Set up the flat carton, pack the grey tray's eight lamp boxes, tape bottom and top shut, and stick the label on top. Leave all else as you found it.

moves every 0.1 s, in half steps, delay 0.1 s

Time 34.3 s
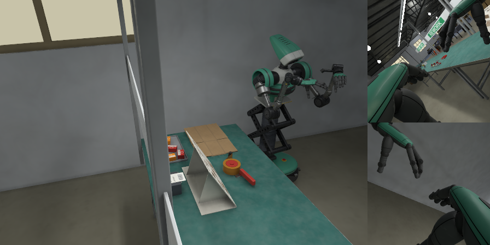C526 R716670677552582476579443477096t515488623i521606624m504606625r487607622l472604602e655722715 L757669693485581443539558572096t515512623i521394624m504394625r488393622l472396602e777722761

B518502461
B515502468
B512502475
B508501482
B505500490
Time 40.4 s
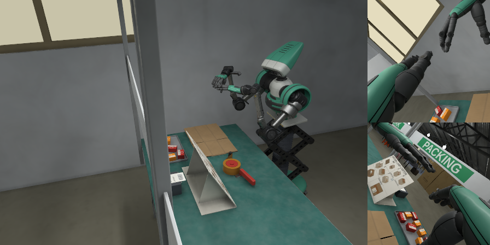C526 R556670719467582454463443426096t515488623i521606624m504606625r487607622l472604602e604722771 L563669675447581525564558449031t559398575i527358599m504347603r482356598l462381590e629722642

R484536522510490500500e507506547 L501532467484504489500e516492448
R463574545520480500500e514510569 L501564430469510478500l500499499e527484418
R451598558527476500500 L498584407461514471500e529482421
R450602560526474498500 L500590406460514470500e531478427
R451602561527474500500 L500590406459514468500e536470421
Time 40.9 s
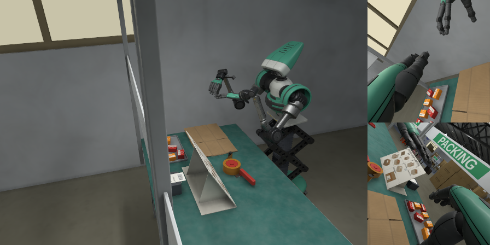C526 R547688730474589463476457413096t515488623i521606624m504606625r487607622l472604602e607724783 L564685658464593507566531432030t555396575i527357597m504347602r482355598l461380589e635719627

R451600561527474500500 L501588407457512469500e543458414
R452600560527474500500 L501588407457512469500e538458427
R452600560527474500500 L501590407459514471500e537456435
R452602560527474500500 L501594407460514470500e529462451
R452600560527476500500 L501594407460512470500
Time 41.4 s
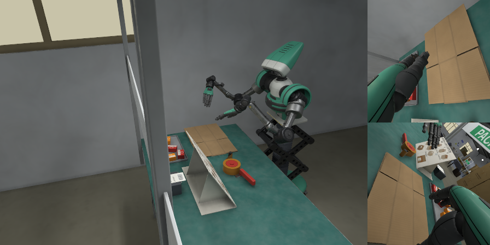C526 R535714746481596479498478402096t515488623i521606624m504606625r487607622l472604602e607721792 L565709633490596474559485421030t555396575i527357597m504347602r482355598l461380589e645709609

R453602557526478501500 L501596410463512473500
R454604556523480501500 L501598414465510476500
R458608554518482501500 L504604418471508481500
R464606549516486501500 L504602425478508487500
R478570531 L503568453487506492500
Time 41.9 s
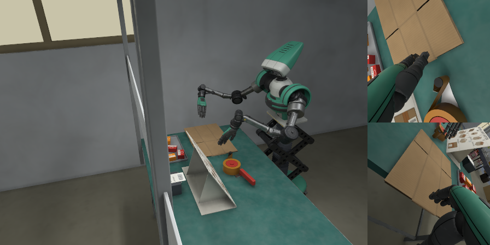C526 R524742761484598494515496401096t515488623i521606624m504606625r487607622l472604602e604716794 L566734611505586449546453425030t555396575i527357597m504347602r482355598l461380589e649708606

R491526512504498502500 L501528482
hold
hold
L501498502
hold
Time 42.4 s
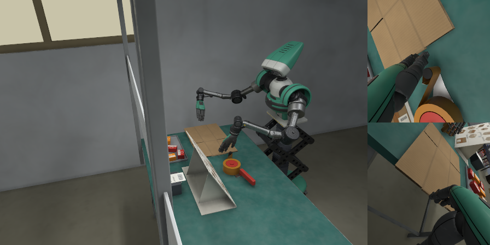C526 R523746762483598496516498401096t515488623i521606624m504606625r487607622l472604602e604715794 L566738608506585447545451426030t555396575i527357597m504347602r482355598l461380589e650708606

hold
Re499488523
R500498500e500476537
Re499470543
Re499470538
Re499468538
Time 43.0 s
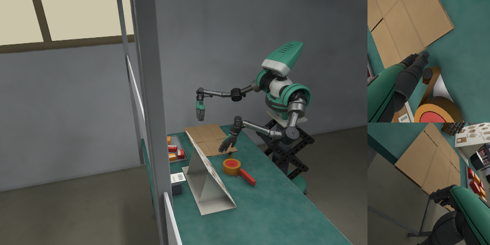C526 R523746762483598496516499401096t515488623i521606624m504606625r487607622l472604602e604710802 L566738608505585447545451426030t555396575i527357597m504347602r482355598l461380589e650708606

Re498466534
Re497466530
hold
R502500499
hold
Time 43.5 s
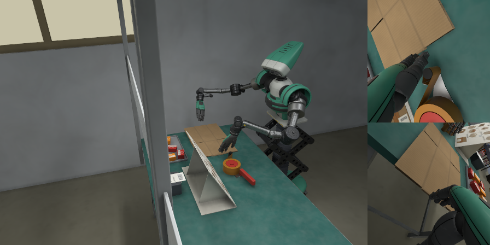C526 R523745763483598496515498401096t515488623i521606624m504606625r487607622l472604602e603704808 L566738608505585447545451426030t555396575i527357597m504347602r482355598l461380589e650708606

hold
hold
R497522492500498500500 L492520503
R493542488 L485540503
R495548486 L490548503
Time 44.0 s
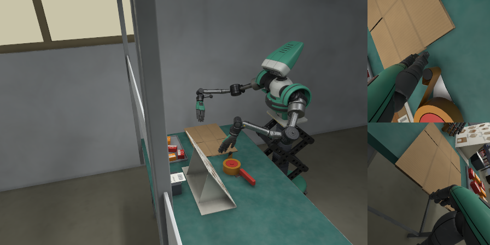C526 R522750761483598495516498401096t515488623i521606624m504606625r487607622l472604602e603705806 L565742609506585447545451425030t555396575i527357597m504347602r482355598l461380589e649709607

R497536490 L496538501
R502520486 L499522508
R506508481 L498508514m501500499
R507502480 L497508517
R504500482 L495506514
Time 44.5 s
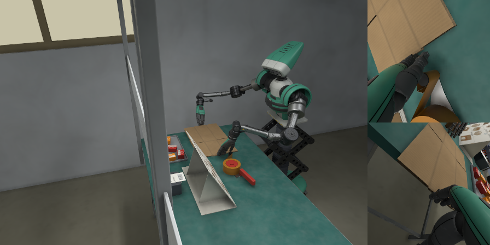C526 R523755757483598496516498401096t515488623i521606624m504605625r487607622l472604602e603707804 L564746611505585448546452425030t555396575i527357597m503348603r482355598l461380589e649711608

R503488483e499494506 L497506510m503500500
R503478483 Lm503499500
R503470480i500503499m500506499
R505466479i500505498m500508499 L501508504i499498497m503497497
R507460482i500507497m500510498r500503499 L505506506i499497496m503496495
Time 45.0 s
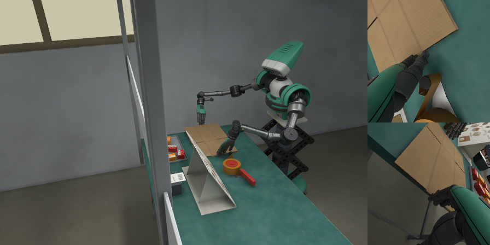C526 R524751755483598496516499401096t515488623i521600626m504600626r488604622l472604602e603706805 L563746611504586448546453425027t555396575i527359599m503350606r482355598l461380589e649711608

R512456486i500509497m500512498 L508506511m504496495
R520452490i500511496m500514497r500505499 L515504517i500495495m505494493
R530452493i501512496m501515497 L524504522
R539454496i501513495m501515497r500505499 L535504527i503494494m507492491
R548456494i501513495m501515497 L544506532m508491490
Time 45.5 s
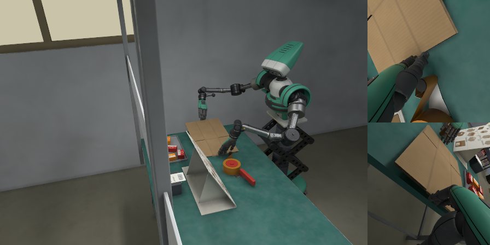C526 R529739755482598496515499401096t515488623i521602626m504602626r488606622l472604602e605704811 L568746613505585447548452427026t555396575i523360601m499351607r482355598l461380589e653712606

R558460494m501515497r500504498 L552510534508506497500i504494494m508490489
R564460492i501513495m501516496r500504498 L559516533514506499500i505494493m512490488
R573460488i501514494 L567522533520508500500i506492491m513490489
R580460481i500515494m501517496 L571524532523510501500i507491489m515488485
R585462474i500516493m501518496e536480543 L575526534524510499500i507490487m516488486
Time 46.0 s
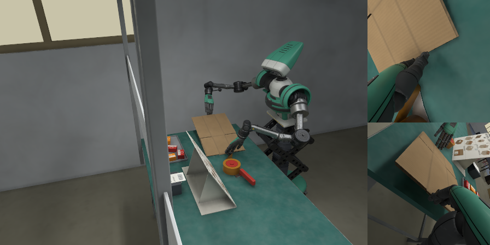C526 R542729757482598496515499401096t515488623i521601626m504602626r488606621l472604602e612702820 L580748617503589454551459424024t555396575i522363604m497353609r482355598l461380589e665712602

R586464469i500517492m501519495 L576528536526510498500i508489486m517488486
R581466462i501519492m501521495r500505499 L573528535527512500500i509488485m519487485
R574468465r500499501 L564524522526512501500i507490487m515490485
R559468459502498499500i501499500m502508497r500497501 L548524514527510503500i503495493m512492486e559504509
R545470447i500491504m502501499 L532526509528506504500i501496494
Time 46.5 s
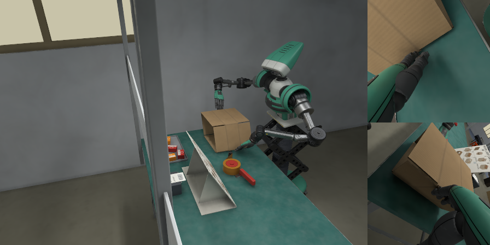C526 R563719749482598495516497401096t515488623i522617619m503620622r488609621l472604602e621696830 L598755623498597478549482415035t555396575i532351590m512343597r482355598l461380589e690709600

R532472432i499490505m502496501 L514528502532502506500m506494489
R523478421m501495502 L504528499533502508500i496503505m502494490
R521490415m500494502 L500518500522502506500i495506509m500496493
R522500412m500494502 L500508500i496506509m497498497
R523508413m499494501 Lm496499498
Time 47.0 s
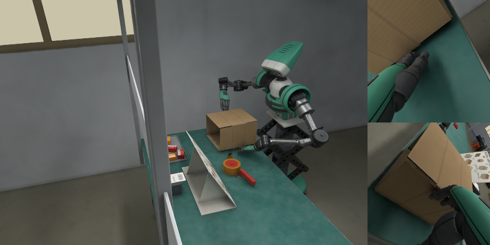C526 R569715729483598496516498401096t515488623i521606624m505611624r488607621l472604602e610701819 L599761624492600498549502413034t555396575i528355595m516340593r482355598l461380589e695714604

R523512416m499495501 Lm496499498
R521518420 Lm495499498
R519524424m500499500 Lm495498497
R516528434 Li499502502m495498496
R514528445 Lm496499497
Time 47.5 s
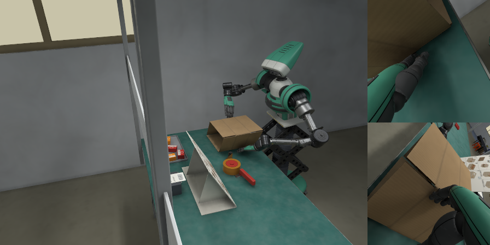C526 R574719710483598496516499401096t515488623i521605624m504606625r488607621l472604602e604706807 L599761624493600498548502412032t555396575i527356596m509343598r482355598l461380589e694714604

R510526460i501501500 Lm495499497
R507522470 Lm494500497
R505512484i501501499
R501504494 Lm496498495
Ri500503499 Li500502502m499497494
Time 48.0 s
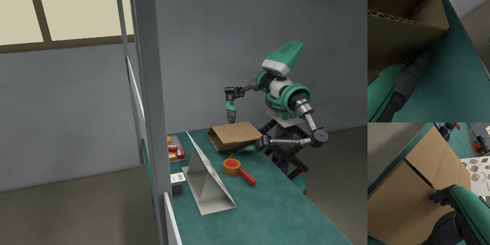C526 R576724702483598495516498401096t515488623i521603625m504606625r488607621l472604602e602709800 L599761624493600498548502412031t555396575i527356596m502345598r482355598l461380589e694714604

Ri500505498 Lm500499497
Lm501500498
Ri500506498 Li499502503m502499499
L500498500500500500500m502499500
Ri501507497 Lm503499500
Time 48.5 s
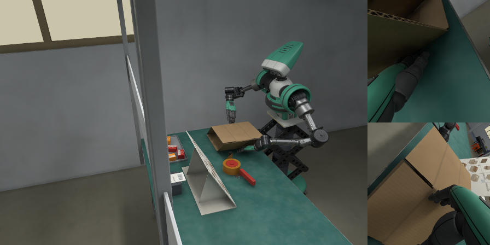C526 R576724702483598495516498401096t515488623i521604625m504606625r488607621l472604602e602709801 L599761624493600498549502413031t555396575i527356596m501346598r482355598l461380589e694714604

Ri501507497 L501500502m503499500
Lm504499500
Lm504500500
Ri500507497 Lm504500501
Lm504500501
Li500501501m505500501
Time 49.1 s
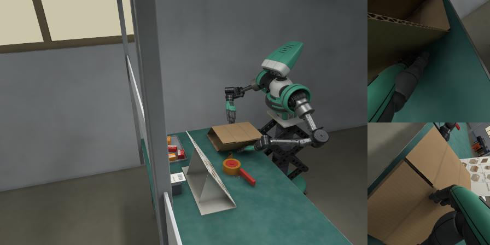C526 R576724702483598495516498401096t515488623i521605624m504606625r488607621l472604602e602709801 L599761624492600499549503413030t555396575i526357597m503346600r482355598l461380589e695714604

hold
Lm505501501
Lm505501502
hold
Li500501500
Ri500505498 Lm504501501
Lm504500500
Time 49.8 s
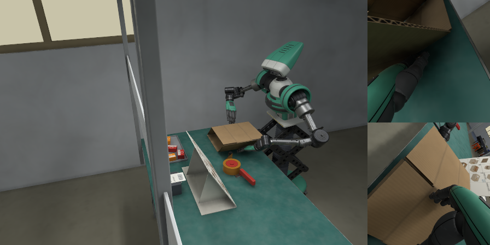C526 R576724702483598496516498401096t515488623i521607624m504606625r488607621l472604602e602709801 L599760624492600499549503413030t555396575i527358598m505346601r482355598l461380589e695714604

Li500499500
Ri500503499
Lm503500500
Ri500501499
Ri500501500 Li500500499
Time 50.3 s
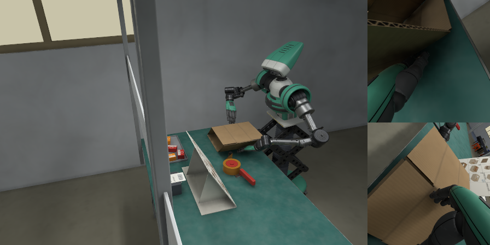C526 R576724702483598495516498401096t515488623i521608623m504606625r488607621l472604602e602709801 L599760624492600499549503413031t555396575i527357597m505345601r482355598l461380589e695714605

Lm503501500
Ri500501500
Ri499500500
Lm503502502
Ri500501500
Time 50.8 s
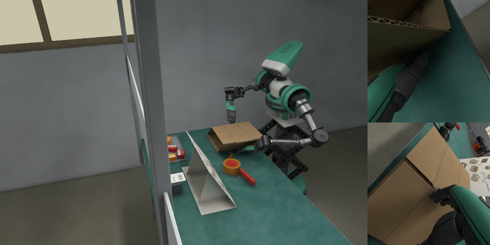C526 R576724702483598495517498401096t515488623i521607624m504606625r488607621l472604602e602709801 L599761624492600499549503413031t555396575i527357596m505346600r482355598l461380589e695714605

Lm503503503
hold
Ri500501500 Lm503503504
Lm503502503
Lm503503504
hold
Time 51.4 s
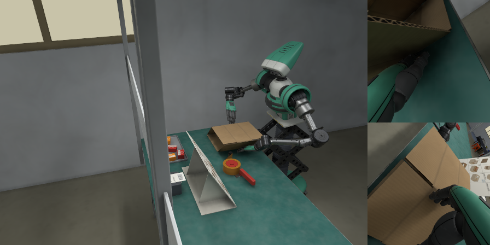C526 R576724702483598495517498401096t515488623i521606624m504606625r488607621l472604602e602709801 L599760624492600499549503413030t555396575i527357597m505346601r482355598l461380589e695714605

hold
Li500500501m503504504
hold
Ri500499500
Li500500499
Li500500499
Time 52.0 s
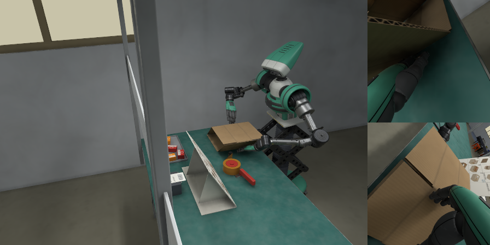C526 R576724702483598495516498401096t515488623i521605624m504606625r488607621l472604602e602709801 L599760624492600499549503413030t555396575i527357597m504346601r482355598l461380589e695714605

Lm503504504
hold
Ri500499500
Ri500498500 Lm503504505
Ri500496501
Ri500494502
Ri500493502 Li500501501
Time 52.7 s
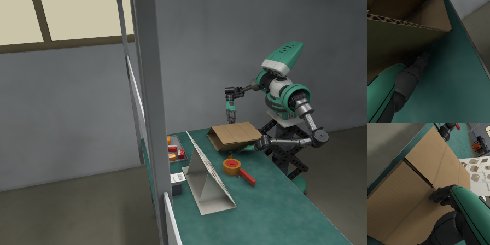C526 R576724702483598495516498401096t515488623i521601625m504606625r488607621l472604602e602709801 L599760624492600499549503413030t555396575i527357597m505346602r482355598l461380589e695714605

Ri500499501
Ri500506499 Lm502505505
Ri500508498m499501500 Li500500501
hold
Ri500503499 Li500499499
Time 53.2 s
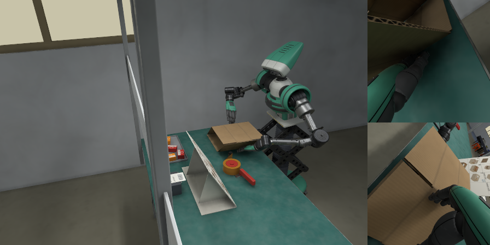C526 R576724702483598495516498401096t515488623i521603625m504606625r488607621l472604602e602709801 L599760625492600499549503413030t555396575i527358598m504347602r482355598l461380589e695714605

Ri500504499
hold
Ri500504499
Rm501500500
hold
Ri501503499 Lm503504504
hold
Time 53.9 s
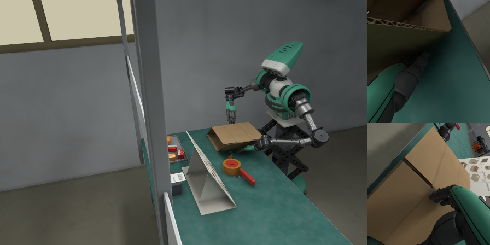C526 R576724702483598495516498401096t515488623i521606624m504607625r488607621l472604602e602709801 L599760625492600499549503413030t555396575i527357597m504347602r482355598l461380589e695714605

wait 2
Lm503504505
hold
Lm503504505
Ri500502499
Lm503504504
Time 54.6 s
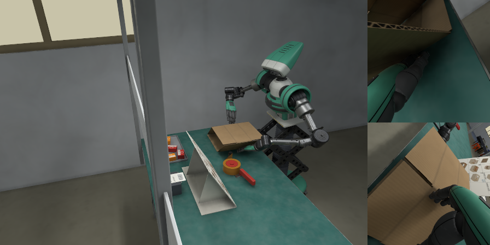C526 R576724702483598495516498401096t515488623i521607624m504607625r488607621l472604602e602709801 L599760624492600499549503413030t555396575i527357598m504346602r482355598l461380589e695714605

Li500499499m503503504
Ri500501500
hold
Li500499499m503504504
Ri500499500 Lm503508508
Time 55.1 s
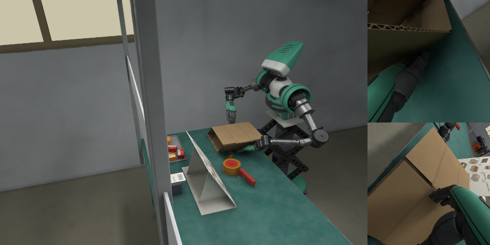C526 R576724702483598495516498401096t515488623i521607624m504607625r488607621l472604602e602709801 L599760624492600499549503413030t555396575i527357598m504346602r482355598l461380589e695714605

Li500498498m503507507
Lm503504504
Lm503503503
R500498503
R493482528i499499500 Li501499498
R486462558i499497501 Li500501500
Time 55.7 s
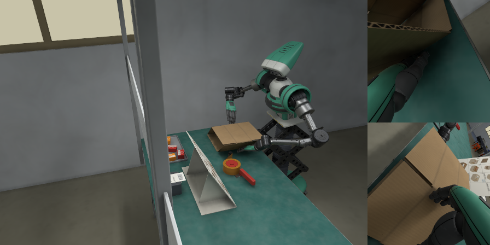C526 R576724703483598495517498401096t515488623i521606624m504607625r488607621l472604602e602708802 L599760624492600499549503413031t555396575i527356596m505346602r482355598l461380589e695715605

R479456583i500499501
R479464595i500501500 Li500501501m502504504
R477474597
R476488592497500500500 L500498497
R470534577484492505500 L500472480500506507500
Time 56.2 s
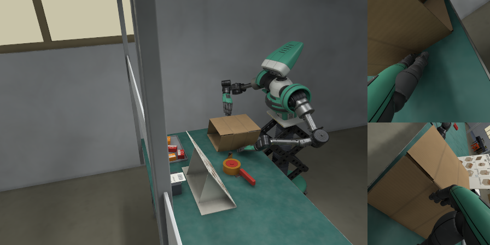C526 R571715725482598495516498401096t515488623i521603625m504607625r488607621l472604602e610702818 L599760625492600499549503413030t555396575i527357596m504347602r482355598l461380589e695714604

R464584559466482511500e582514561 L500442463504514519500
R460616547455476513500 L492438466508520531500m499500500
R459616543453476514500 L484456482510524540500m498497497
R473580527468486511500 L477470492510526544500
R488534511 L475476493513526545500
